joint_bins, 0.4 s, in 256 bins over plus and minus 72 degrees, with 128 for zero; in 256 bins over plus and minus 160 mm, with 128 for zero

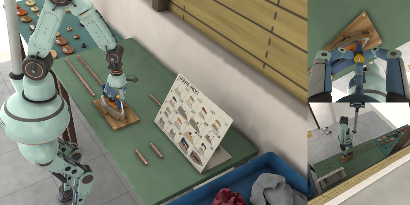R joints 33 13 131 9 30 117, 280 -192 127, 0 0 -100, -93 -38 0, 27, tips 0 -21 132, 20 8 132, -17 14 132. Torso joints 276. Base. Camera -293 -1497 1246, 40 67 -63, 86 -51 0

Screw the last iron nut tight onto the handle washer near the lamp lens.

128 128 128 128 128 123 42 128 132 129 125 127 128 130 125 128 128 128 128 128
